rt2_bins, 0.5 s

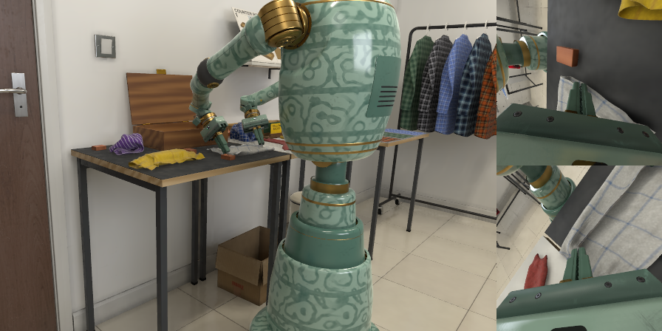R 426 -158 832, -63 29 -72, 62 75 -24, 2. L 423 59 822, -64 -6 -77, 77 -3 -64, 2. Base. Camera -597 1108 1094, 64 -74 -22, -75 -66 4

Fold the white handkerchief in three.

0 128 128 128 128 128 128 228 128 128 128 128 128 128 240 128 128 128
